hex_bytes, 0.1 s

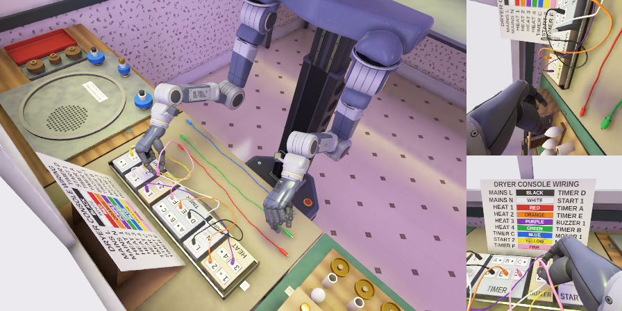R -188 792 567, 30 80 -52, -85 -2 -52, 0, tips 15 36 124, 16 57 125, 7 45 63, -11 43 56, -22 42 51. L 192 789 385, 31 74 -60, 88 2 48, 10, tips 15 -29 124, 15 -65 125, 7 -43 74, -10 -40 66, -21 -39 59. Base. Camera 920, 5 78 63, 100 -7 0

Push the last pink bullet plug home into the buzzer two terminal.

7D281281D77F8388C5FFF8008008008008008008008008008008008008008008008568188E079377976DE4B800800800800800800800800800800800800800800800800800800
